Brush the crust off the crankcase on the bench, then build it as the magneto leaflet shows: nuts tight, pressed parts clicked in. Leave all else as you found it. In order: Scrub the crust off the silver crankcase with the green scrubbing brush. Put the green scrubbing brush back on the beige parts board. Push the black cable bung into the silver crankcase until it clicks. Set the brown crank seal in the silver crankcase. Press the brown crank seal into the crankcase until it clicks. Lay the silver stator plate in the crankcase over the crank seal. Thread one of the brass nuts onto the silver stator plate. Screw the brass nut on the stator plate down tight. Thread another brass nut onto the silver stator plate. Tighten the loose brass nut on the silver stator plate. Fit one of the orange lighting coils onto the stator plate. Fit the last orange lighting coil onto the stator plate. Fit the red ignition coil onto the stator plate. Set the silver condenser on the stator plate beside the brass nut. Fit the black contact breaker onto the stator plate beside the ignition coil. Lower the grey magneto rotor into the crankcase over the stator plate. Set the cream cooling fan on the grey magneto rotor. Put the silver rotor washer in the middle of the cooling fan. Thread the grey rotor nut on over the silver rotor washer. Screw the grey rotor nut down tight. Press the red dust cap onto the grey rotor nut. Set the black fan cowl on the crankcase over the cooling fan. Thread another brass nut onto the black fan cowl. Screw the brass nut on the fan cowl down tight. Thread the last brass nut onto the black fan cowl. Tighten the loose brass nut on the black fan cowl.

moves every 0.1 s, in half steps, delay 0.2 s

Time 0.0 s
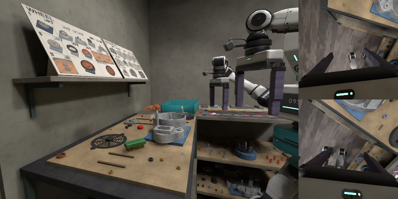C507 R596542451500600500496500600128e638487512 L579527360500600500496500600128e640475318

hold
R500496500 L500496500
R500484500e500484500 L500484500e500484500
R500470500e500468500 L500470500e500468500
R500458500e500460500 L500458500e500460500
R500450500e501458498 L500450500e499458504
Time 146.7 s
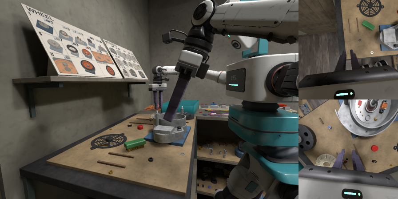C507 R510549500500600499412500453030e581481522 L507527344465593512532500595017e568495278

R449552562502532501500
R445560537502520501500
R455554517502510501500
R476540506
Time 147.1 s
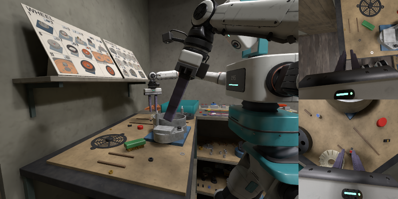C507 R499560515501600499403501477030e574488518 L507527344465593512532500595017e568495278

R491524501
hold
R499502497
hold
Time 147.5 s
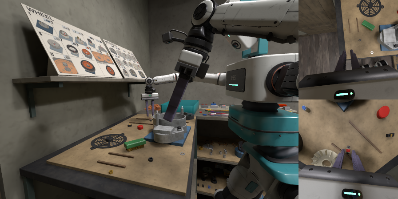C507 R496566516501600500402501479030e571491515 L507527344465593512532500595017e568495278

hold
R500512500
R500524500499502502500
R502530501
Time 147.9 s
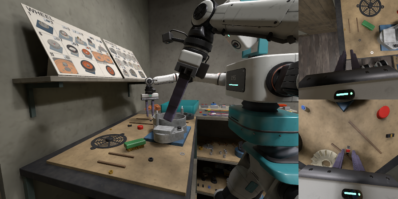C507 R496567516500600500402500478030e571492516 L507527344465593512532500595017e568495278

R502526501
R500516500
hold
hold
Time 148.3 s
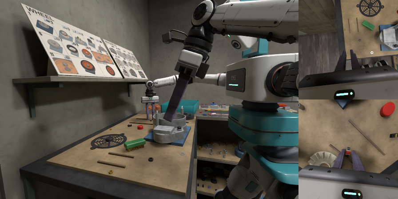C507 R496572516500600500402500479030e571494516 L507527344465593512532500595017e568495278

R500500500500500500470
hold
hold
hold
R500498500
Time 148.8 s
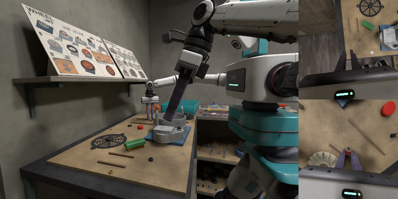C507 R496572516500600500402500479017e571494516 L507527344465593512532500595017e568495278

R503484499
R508464497
R530442490
R550426481
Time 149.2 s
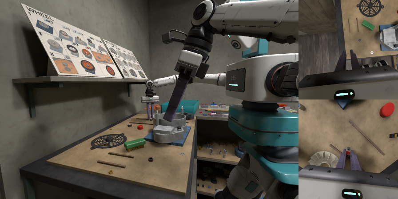C507 R497568516500600500402500479017e572492517 L507527344465593512532500595017e568495278

R563420475500496500500e555452536
R565422469501492498500e553454529
R565430454499490497500e545464522
R562442438499488497500e537472514
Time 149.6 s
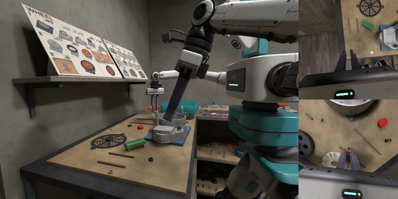C507 R509552510499600501403499476017e584482525 L507527344465593512532500595017e568494278

R556460421499486497500e521480506
R548476407499484497500e506480496
R540492400499482497500
R536500396499482497500
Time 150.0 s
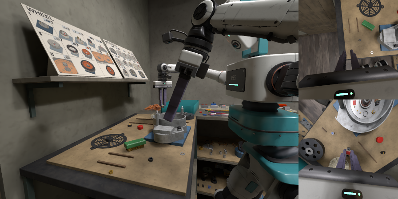C507 R523542491499600501406500465017e589477526 L507527344465593512532500595017e568494278

R533502397498484499500
R533502397498484499500
R533502397498486499500
R531506403500488500500
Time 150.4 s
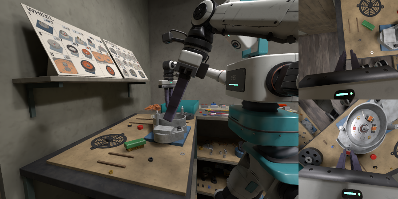C507 R530542468500600500412500453017e584474521 L507527344465593512532500595017e568495278

R524522421498490499500e470488467
R516538446498494499500
R508538473
R504530491
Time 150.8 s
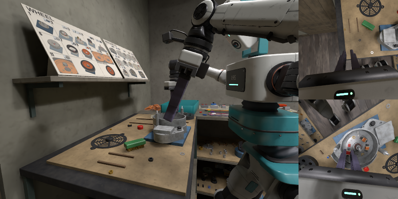C507 R535548453500600501415500448017e577471514 L507527344465593512532500595017e568494278

R501516498
hold
hold
R501508503
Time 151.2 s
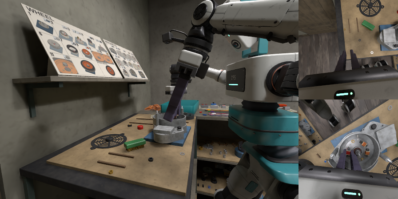C507 R535551452500600500415500448017e576473514 L507527344465593512532500595017e568494278

R502518501
R500520500
R498518499500502500500
R500518500
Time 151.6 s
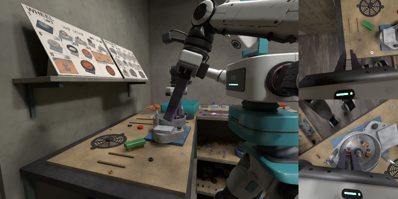C507 R535554452500600500415500448017e575474514 L507527344465593512532500595017e568494278

R500516500
R500508500
hold
hold
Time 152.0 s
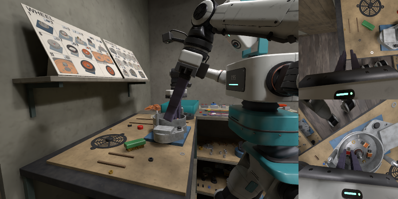C507 R535557452500600500414500449017e575475514 L507527344465593512532500595017e568494278

R500500500
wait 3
R500500500500500500510
R500500500500500500508
hold
hold
R500496500
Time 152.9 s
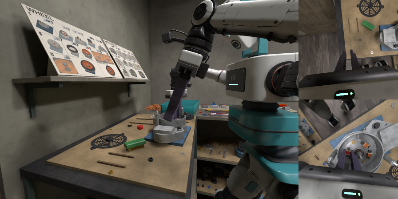C507 R535557452500600500414500449027e575475514 L507527344465593512532500595017e568494278

R500484500
R500464500
R501436503
R503418510
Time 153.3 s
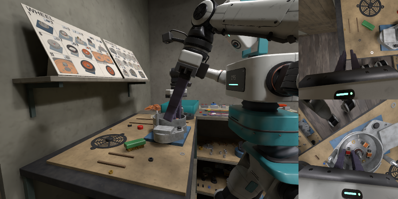C507 R535554452500600500414500449025e576474514 L507527344465593512532500595017e568494278

R507418522500504500500
R512436541500510500500
R519470563501514498500
R524502578501518498503
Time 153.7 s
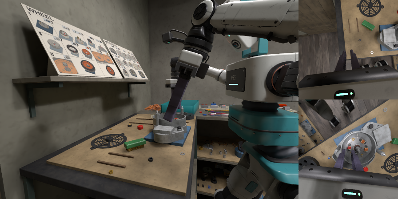C507 R536537456499600500413499451025e582469517 L507527344465593512532500595017e568494278

R524526584500522500500
R524542584500524500500e560530551
R524550582501524498500
R524554578503522499500
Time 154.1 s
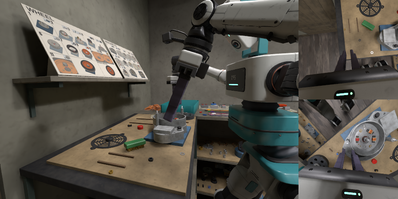C507 R541539473500600499407499464025e595474529 L507527344465593512532499595017e568494278

R520566570502520501500
R515572555502518501500
R511574534
R504564517500504500500
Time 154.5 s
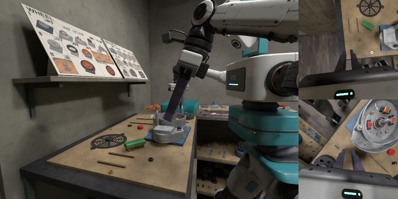C507 R546552489500600500402500480028e606484536 L507527344465593512532500595017e568494278

R500544504
R500526500
R500510500
hold
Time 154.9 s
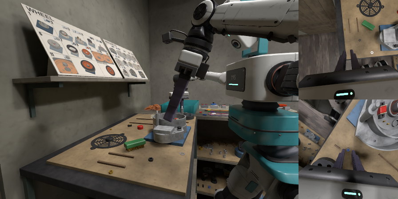C507 R547565492500600500401500484028e606488537 L507527344465593512532500595017e568494278

hold
R501512498
R499524497e493500497
R498530499
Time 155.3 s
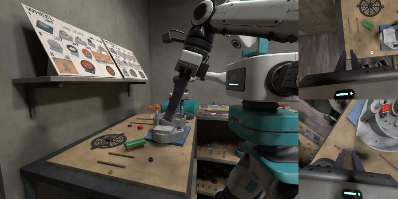C507 R547566492500600500401500484028e606489537 L507527344465593512532500595017e568494278

R500526500
R502516501
hold
R500502500
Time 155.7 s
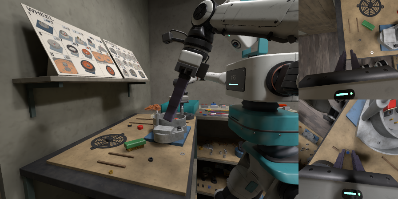C507 R547572492500600500401500484028e605489537 L507527344465593512532500595017e568494278

R500500500500500500472
R500500500
hold
hold
hold
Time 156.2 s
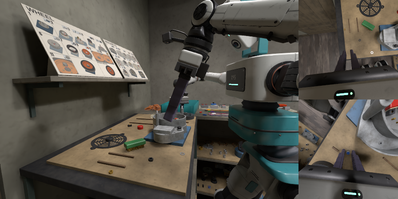C507 R547572492500600500401500484016e605489537 L507527344465593512532500595017e568494278

hold
R500498500
R500484500
R500464500
R499434497
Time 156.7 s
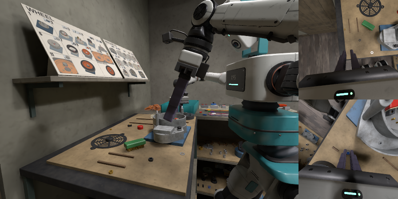C507 R547570492500600500401500484014e606489537 L507527344465593512532500595017e568494278

R494410493
R484404479501496498500e481454482
R472412461501494498500
R456432442500490500500
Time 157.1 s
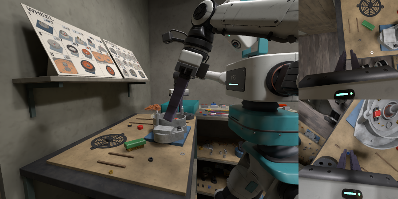C507 R545553490500600500402500482014e605483536 L507527344465593512532500595017e568494278

R446456428500488500500
R439478419500486500500
R437494414499486502500
R437502414499488502500
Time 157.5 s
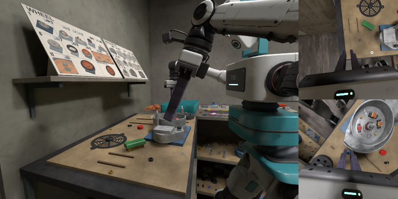C507 R534542475501600501403501474014e589474525 L507527344465593512532500595017e568494278

R441506420499490502500
R451522436499492502500e448498446
R467536457499494502500
R483538478
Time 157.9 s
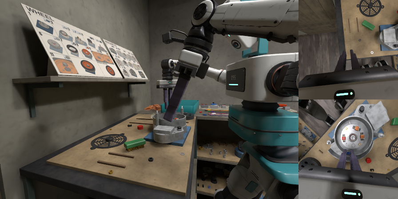C507 R521544458501600501406501466014e574472511 L507527344465593512532500595017e568494278

R494530493
R500518500
hold
hold
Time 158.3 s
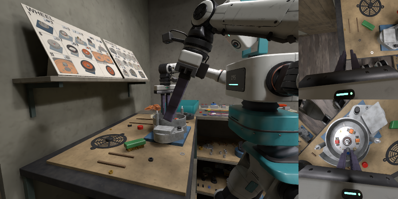C507 R519550455500600500406500465014e570475509 L507527344465593512532500595017e568494278

hold
R499506502
R499516502
R502522501
R502522501
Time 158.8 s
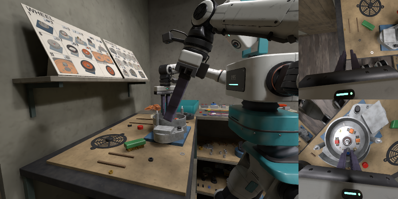C507 R519552455500600501406500465014e570475509 L507527344465593512532500595017e568494278

R500520500
R500516500
R500510500
hold
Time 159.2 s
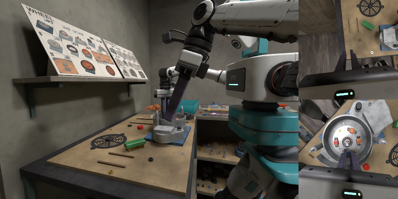C507 R519556455500600501406500465014e570477509 L507527344465593512532500595017e568494278

hold
hold
R500500500
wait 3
R500500500500500500510
R500500500500500500508
hold
hold
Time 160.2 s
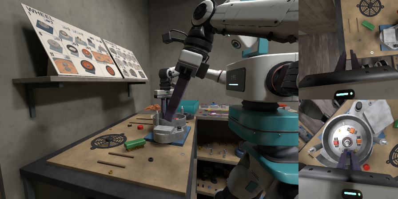C507 R519556455500600500406500465014e570477509 L507527344465593512532500595017e568494278

hold
hold
R500494500
R500480500
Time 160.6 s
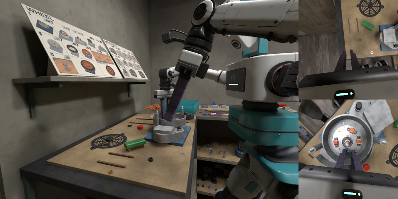C507 R519556455500600500406500465022e570477509 L507527344465593512532500595017e568494278

R497458501
R497426503
R490412505497494501500
R472422513496480505500
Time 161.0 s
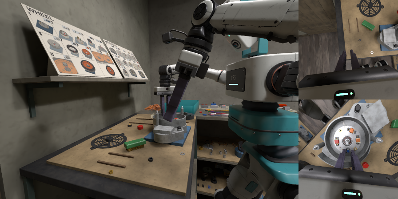C507 R519547456500600500406500465022e571474509 L507527344465593512532500595017e568494278

R450450524496464511500
R430492533495444518500
R417526539496430522504
R417542537498422527500
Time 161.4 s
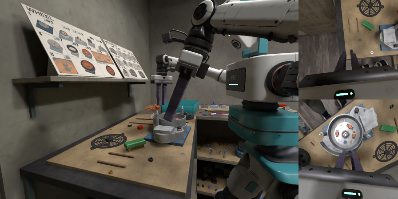C507 R506537461491599495424489436022e572473510 L507527344465593512532500595017e568494278

R423548535500418532500
R428550532505418536500e510544530
R428550532509420538500
R426550532511422538500
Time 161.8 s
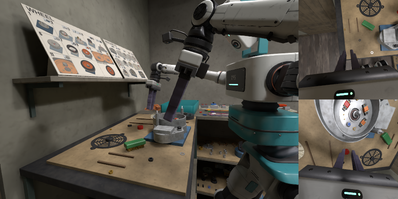C507 R489547469473595485479479404026e573484516 L507527344465593512532500595017e568494278

R423552535515424540500
R417554537517430539500
R415552536515442534500
R418544531510462523500
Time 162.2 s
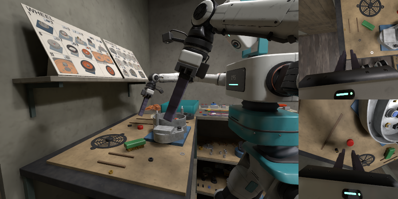C507 R474557476459589477531490405026e572495518 L507527344465593512532500595017e568494278

R431534525507480515500
R451520516
R471510508
hold
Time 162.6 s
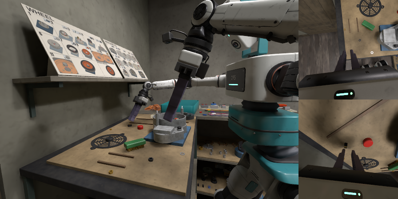C507 R460565482454585474549500413026e565504510 L507527344465593512532500595017e568494278

R497502501
R499500502
hold
R500504500
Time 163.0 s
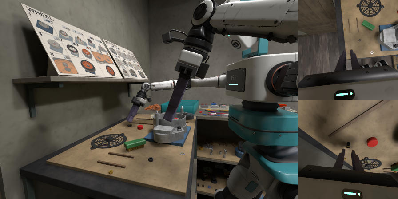C507 R458565483453585474549500413026e564504509 L507527344465593512532500595017e568494278

R499516502
R500526504
R499528502
R500522500
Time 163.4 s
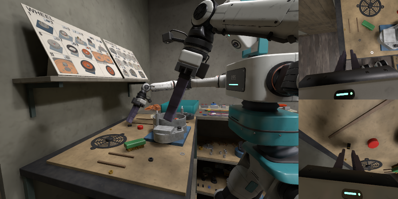C507 R458569483453585474549500413026e564506509 L507527344465593512532500595017e568494278

R500514500
hold
R500500500
R500498500501500498474
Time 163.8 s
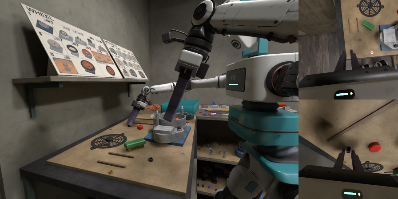C507 R458572484453585474549500413026e564508508 L507527344465593512532500595017e568494278

hold
R500500500500500500500
hold
R501500498
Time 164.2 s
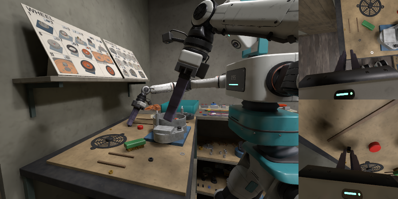C507 R458572484454585474549500413013e564507508 L507527344465593512532500595017e568494278

R507494492
R515482482500502500500
R527462468500504500500
R540446451500508500500
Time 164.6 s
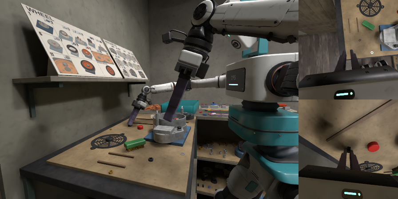C507 R461569481453585475548500412013e565506510 L507527344465593512532500595017e568494278

R546444447501508498500e524452526
R545448451501506498500e519456518
R534460462499504497500e512466509
R520476476499504497500
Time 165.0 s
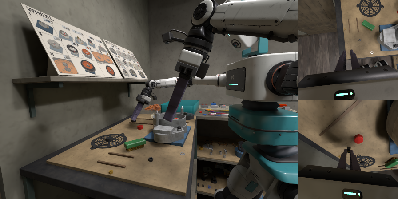C507 R469558471452585478543501410013e570496516 L507527344465593512532500595017e568494277

R509488488
hold
hold
hold
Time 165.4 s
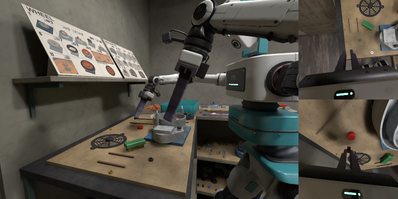C507 R472555467453585478542500409013e571493516 L507527344465593512532500595017e568494278

B500500493
B500500478
R501500503 L499500502 B500500461
B500500448
R501500503 L499500504 B500500439
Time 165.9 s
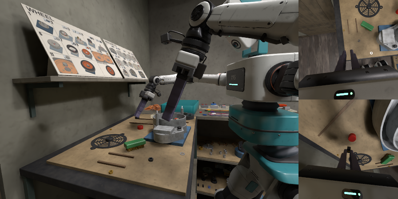C507 R476555477451585482536500407013e578493519 L504527352466593515538499593017e560494282

B500500436
R502500501 B500500438
B500500446
B500500459
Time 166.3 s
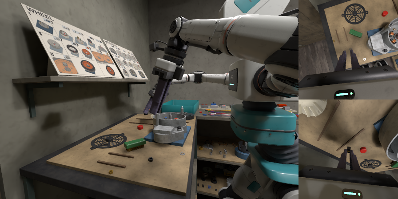C507 R491555502449585490520500402013e602494527 L497528374469593520553500585017e538494297

L501500498 B500500475
R497500497
R495500496 L500500496
hold
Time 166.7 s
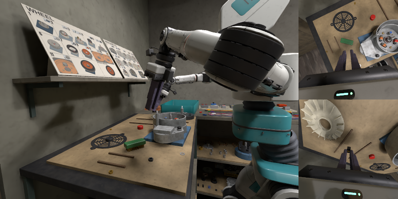C507 R503555516448585495509500400013e612494529 L495527389471593523562500579017e529494305

hold
hold
R506496485
R514488465500502500500
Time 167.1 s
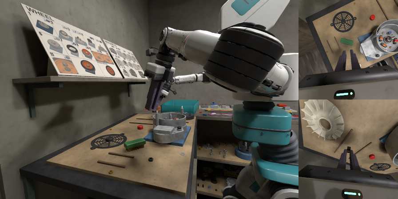C507 R502555516448585495509500400013e611494529 L495527388471593523562500579017e530494305

R525480441500506500500
R533474420500508500500
R537470409500510500500
R537470403499512497500
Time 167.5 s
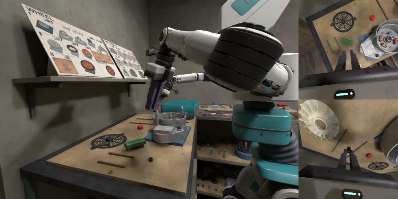C507 R506552506448585497506500400013e613489529 L495528388471593523562500579017e530494305

R537470403499514497500
R538470405500514500500e478458474
R538470405500514500500e477456472
R538472405498514499500e469460464
